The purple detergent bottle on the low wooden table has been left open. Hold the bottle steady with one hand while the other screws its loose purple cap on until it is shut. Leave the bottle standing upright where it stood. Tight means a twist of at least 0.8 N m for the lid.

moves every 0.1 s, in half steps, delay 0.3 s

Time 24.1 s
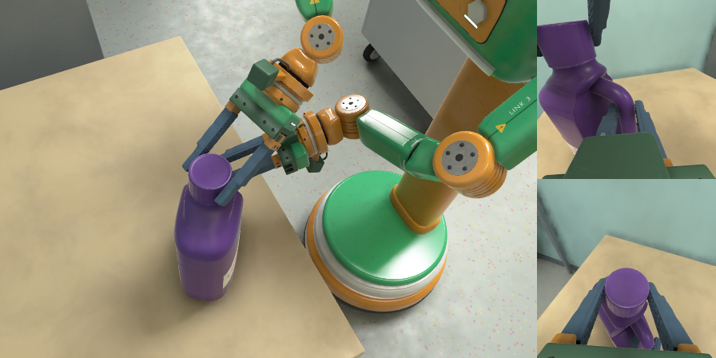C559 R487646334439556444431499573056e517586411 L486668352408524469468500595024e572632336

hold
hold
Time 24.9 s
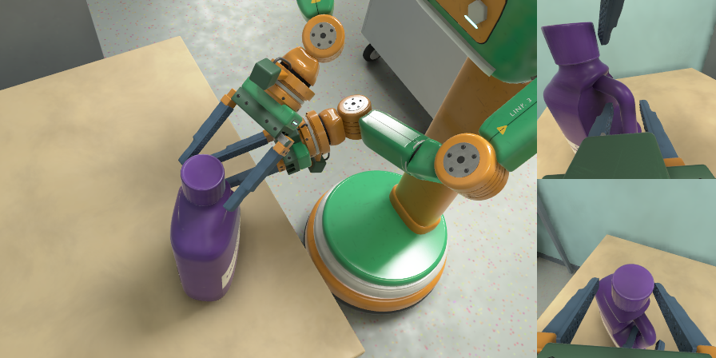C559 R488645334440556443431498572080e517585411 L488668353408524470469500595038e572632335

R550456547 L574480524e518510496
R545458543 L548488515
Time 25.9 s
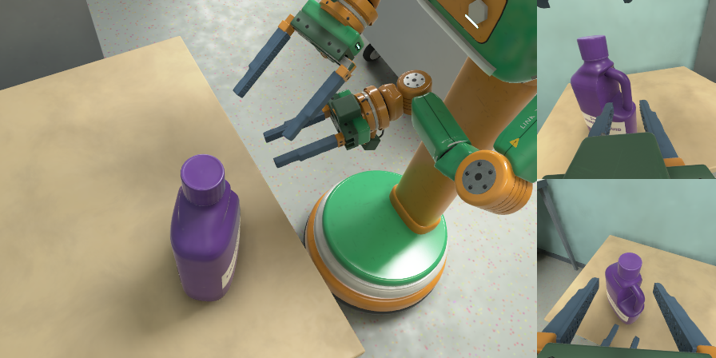C559 R505629350440556443431498572080e518570421 L509662361408524470469500595038e579636332

L502500504
hold
hold
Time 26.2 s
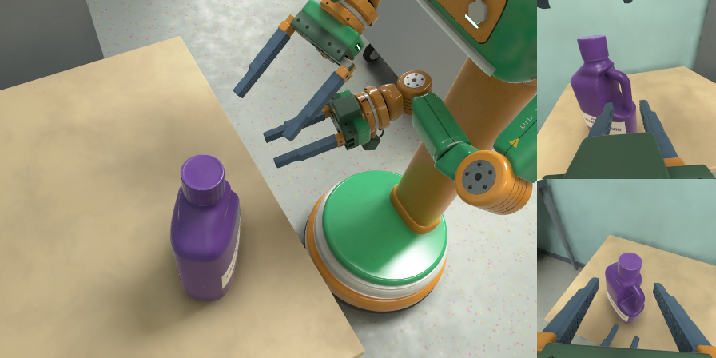C559 R506629350440556443431498572080e518570421 L510662361408524470469500595038e580636332

hold
hold
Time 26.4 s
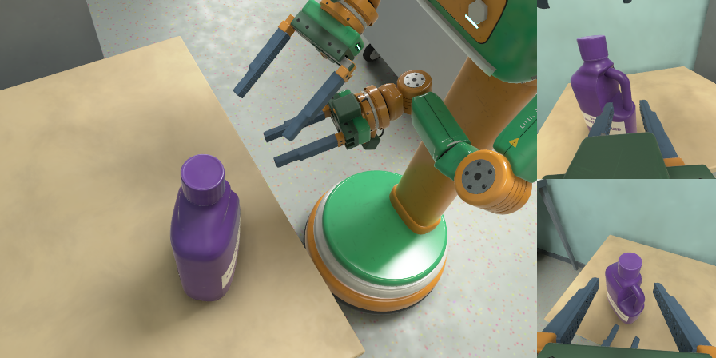C559 R505629350440556443431498572080e518570421 L510662361408524470469500595038e579636332

hold
hold
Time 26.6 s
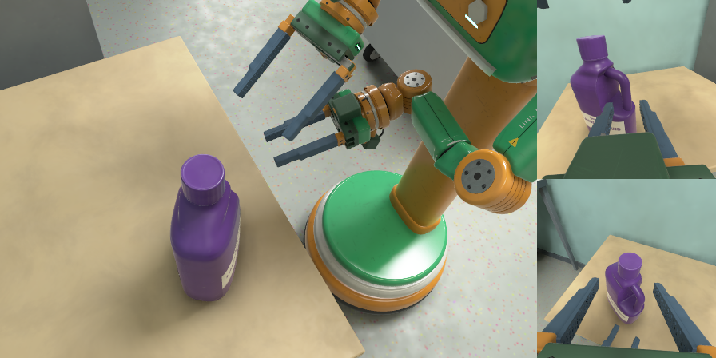C559 R505629350440556443431498572080e518570421 L510662361408524470469500595038e579636333

hold
hold
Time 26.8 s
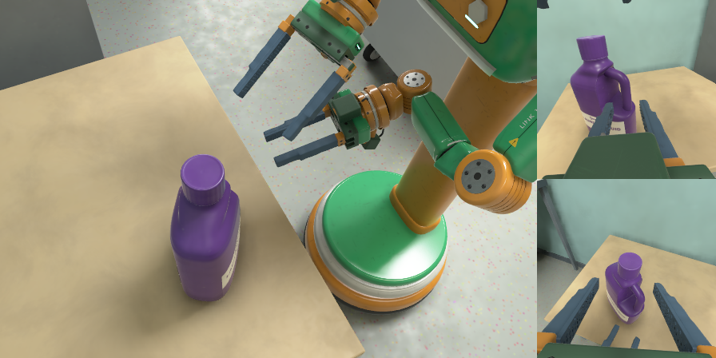C559 R506629350440556443431498572080e518570421 L510662361408524470469500595038e579636333

hold
hold
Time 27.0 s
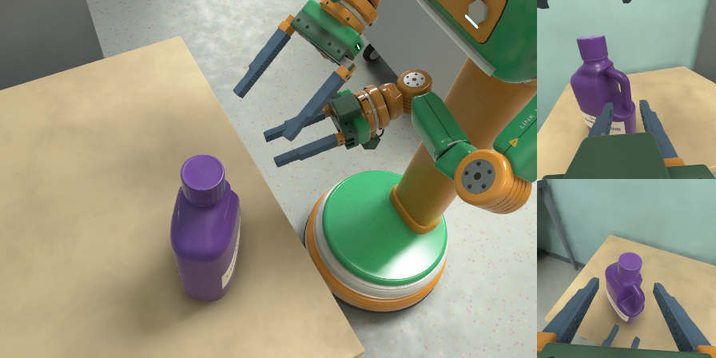C559 R505629350440556443431498572080e518570421 L510662361408524470469500595038e579636332

hold
hold
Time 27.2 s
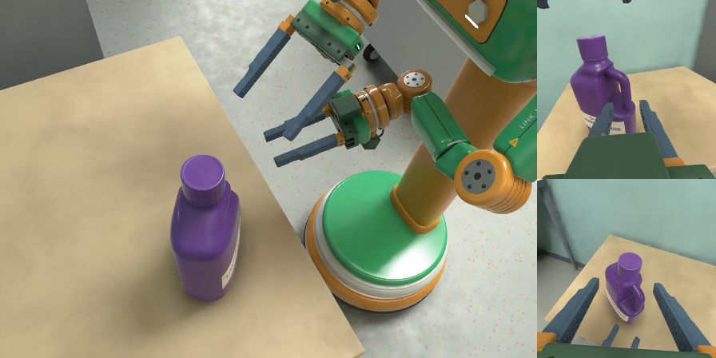C559 R505629350440556443431498572080e518570421 L510662361408524469469500595038e579636332

done
